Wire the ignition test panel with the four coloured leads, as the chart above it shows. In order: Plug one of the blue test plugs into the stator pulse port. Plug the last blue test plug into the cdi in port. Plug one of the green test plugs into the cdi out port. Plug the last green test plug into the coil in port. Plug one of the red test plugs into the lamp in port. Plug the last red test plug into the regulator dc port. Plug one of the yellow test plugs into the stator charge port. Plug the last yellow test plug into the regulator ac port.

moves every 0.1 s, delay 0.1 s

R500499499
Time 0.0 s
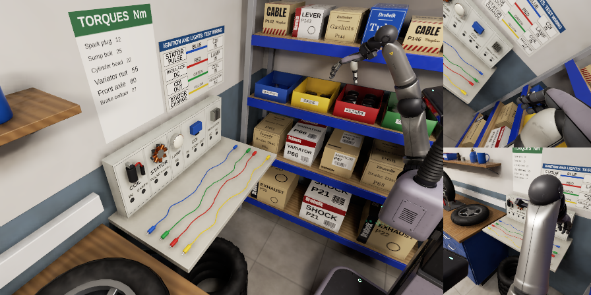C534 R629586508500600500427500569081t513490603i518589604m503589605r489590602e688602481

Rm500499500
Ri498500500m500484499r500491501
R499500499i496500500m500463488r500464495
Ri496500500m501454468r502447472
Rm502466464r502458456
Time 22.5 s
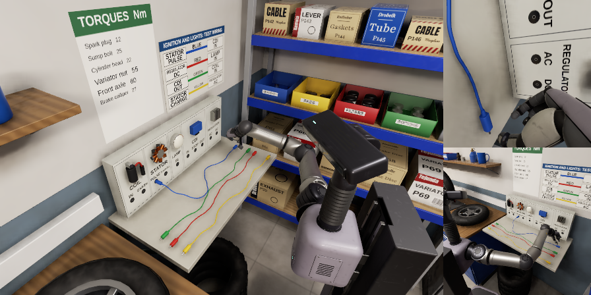C534 R523687548527583549413500549014t513520605i513558606m505536562r492534555e598663484

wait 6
R499499499
hold
hold
R500499499
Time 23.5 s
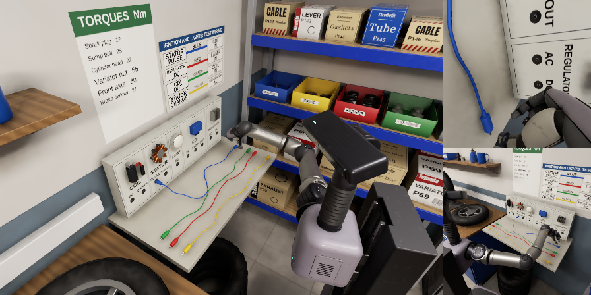C534 R523688548527583549413500549014t513520605i513558606m505536562r492534555e597663484

hold
R501501499
R501506500
R502512501
R502518502
R502520501
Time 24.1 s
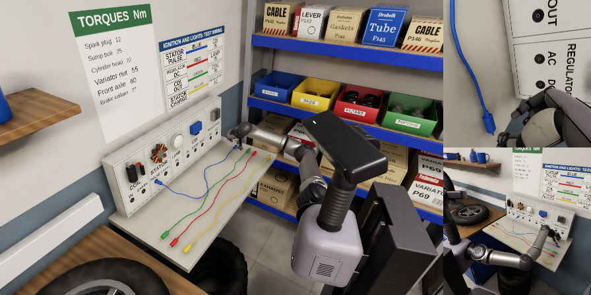C534 R523690548527583549413500549014t513520605i513558606m505536562r492534555e598663484

R501518500
R500514499
R500509499
R500505499t500505500i501494500
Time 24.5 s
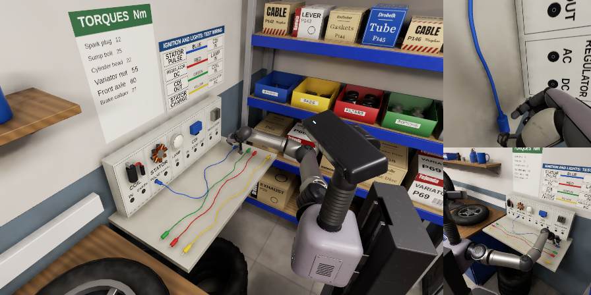C534 R524696549527583549413500549014t513520605i513558606m505536562r492534555e599664484

R500502500
Rt500505500i501493500
R501499501t500505500i500494500
Ri500494500
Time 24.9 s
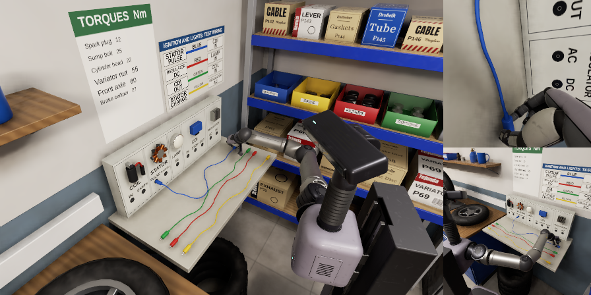C534 R524698549527583549413500549007t513525605i514552606m505536562r492534555e599665484

Ri500494500
Rt500504499i501494498
Rt501509497i502491496m500500498r500500498
Rt501513496i502489495m500500497
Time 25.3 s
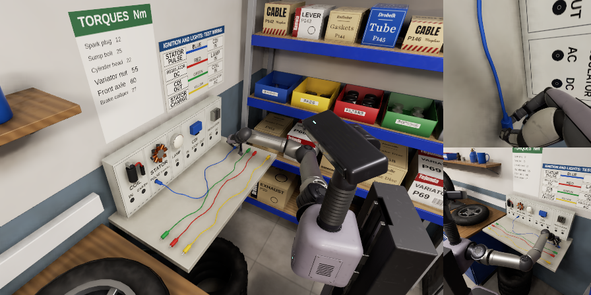C534 R524698549527583549413500549004t513526605i513549607m505536562r492534555e599665484

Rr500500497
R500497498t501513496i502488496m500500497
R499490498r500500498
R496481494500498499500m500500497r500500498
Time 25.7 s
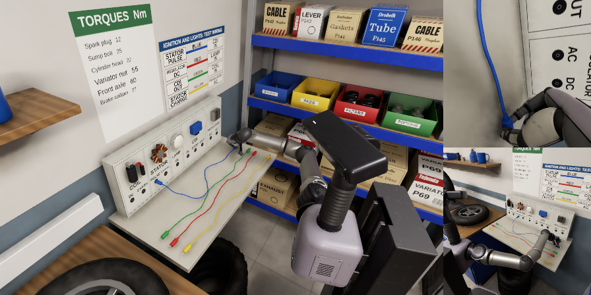C534 R524698549527583549413500549003t513527605i514548606m505536559r492534552e599665484

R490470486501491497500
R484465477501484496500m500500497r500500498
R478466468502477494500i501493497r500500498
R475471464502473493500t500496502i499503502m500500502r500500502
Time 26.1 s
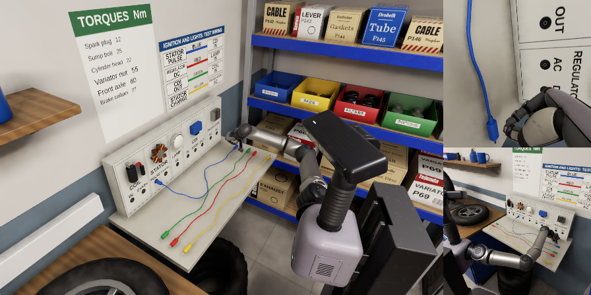C534 R521689546525582551409502542000t513534603i515542604m505536556r492534550e598664484

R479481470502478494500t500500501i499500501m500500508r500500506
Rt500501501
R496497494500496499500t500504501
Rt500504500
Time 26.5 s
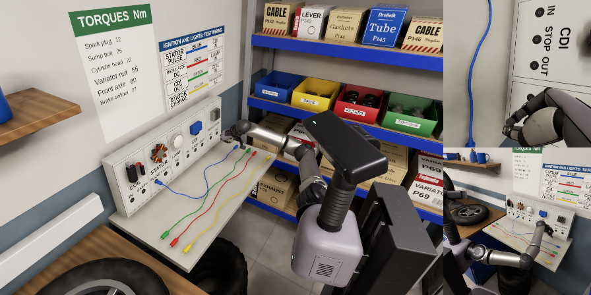C534 R514682536516579559402508517000t513532604i514543605m505536561r492534554e597662484

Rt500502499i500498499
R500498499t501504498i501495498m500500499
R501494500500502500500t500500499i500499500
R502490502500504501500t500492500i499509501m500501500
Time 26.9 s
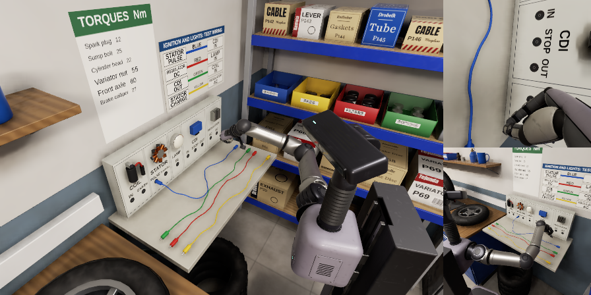C534 R514682536516580558402508516000t513534604i514543605m505536562r492534555e597662484

R507490509500510503500t500487500i499514500m500500501
R513493516499515504500i499513499
R519502522499519505500
R521510524499520505500
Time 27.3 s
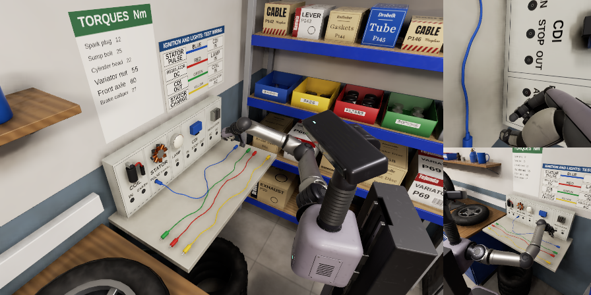C534 R516679539520580556404505526010t513523604i513555605m505537563r492534555e596662484

R519518522499518504500
R514520517499515503500
R509518510500510502500
R505514505
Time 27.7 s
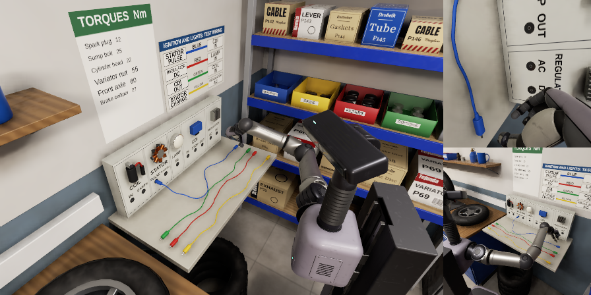C534 R522684547527583550411501546014t513521604i513558605m505537563r492534555e597663484

R502508501500502501500
hold
hold
hold
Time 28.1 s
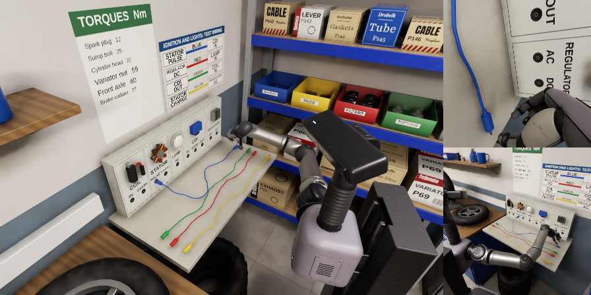C534 R524688548528583548414500551014t513521604i513558605m505537563r492534555e598663484

R500503500500501500500
R500508501
R500515501501502500500
R500519501501502500500
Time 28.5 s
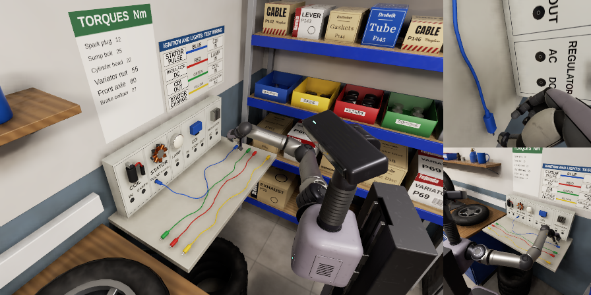C534 R524690548529583548414500551014t513521604i513558605m505537563r492534555e598663484

R501519500
R501517500
R500512500
R500507499t500504500i500498500
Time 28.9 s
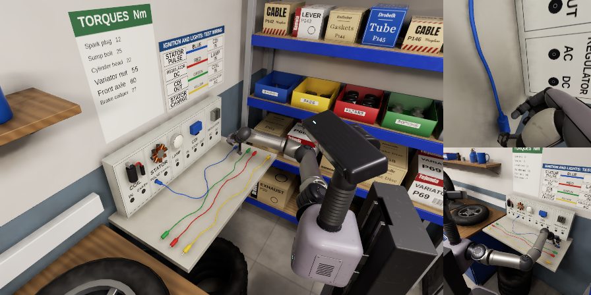C534 R524697549530583548415500553014t513521604i513558605m505537563r492534555e598664484

R500503500t500505500i500497500
hold
Rt500504500i500497500
R501499500t500504500i500497500
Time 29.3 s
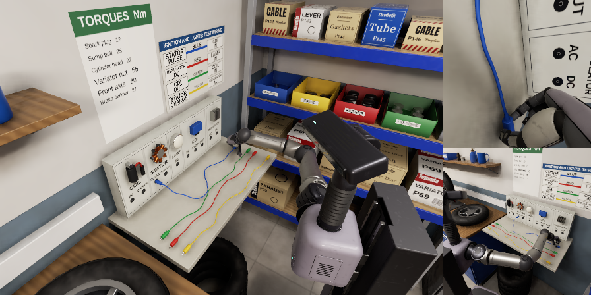C534 R524698549529583548415500553008t513525604i513555605m505536563r492534555e598664484

Ri500497500
Rt500504500i500497500
Rt500504500i500497500
Rt500501500i500499500
Rt500504498i501495498m500500499r500500499
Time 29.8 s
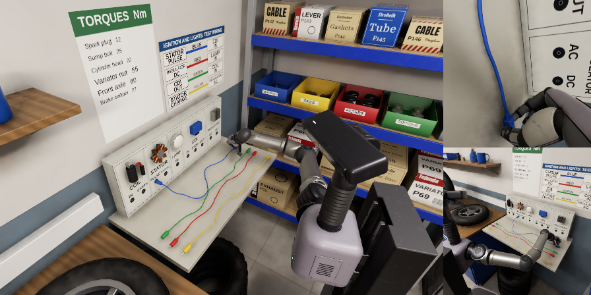C534 R524698549529583548415500553003t513529605i513553605m505536563r492534555e598664484

R500498499t501509497i502491497m500500497r500500497
R499492498t501510496i502490497
R497484496500499500500t501510496i501491497m500500497r500500498
R492473488500493498500t501510497m500500497r500500498
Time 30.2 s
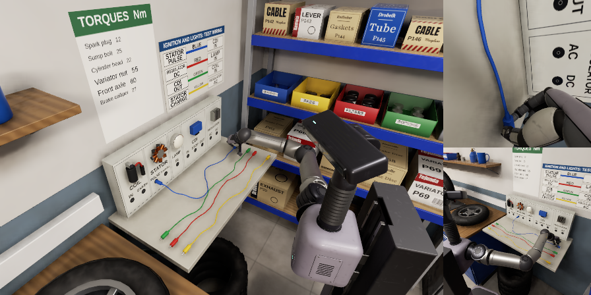C534 R524697549530583548415500553002t513530604i514551605m505537560r492534553e598664484

R486465480501486496500r500500498
R479465470501478494500m500500497r500500498
R475469465502473493500
R472475461502470493500m500500497r500500498
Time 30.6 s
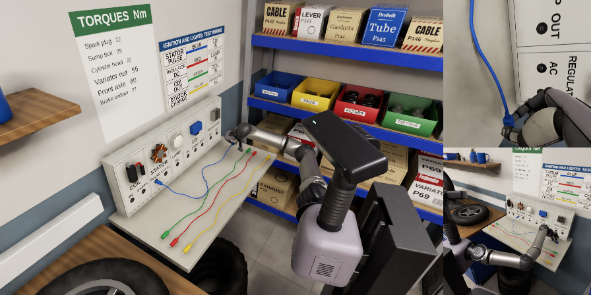C534 R520687544526581552409503541002t513530604i513551605m505537557r492534551e598663484

R471481460502469493500
R470485460501469493500
R469488460501469492500m500501498r500501499
R468491460501469492500
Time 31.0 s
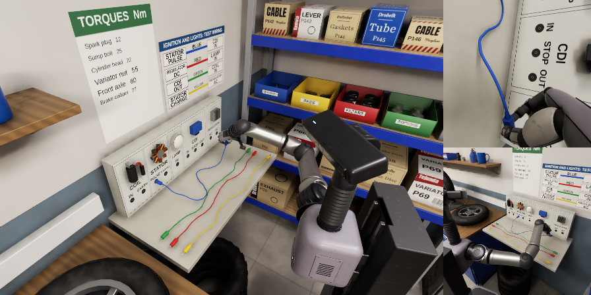C534 R510680531512578561401511505002t513530604i513551605m506537554r492534549e596661484

R467493461502469492500
R467495462502469493500r500501499
R467497463502469493500
R466499464501469493500
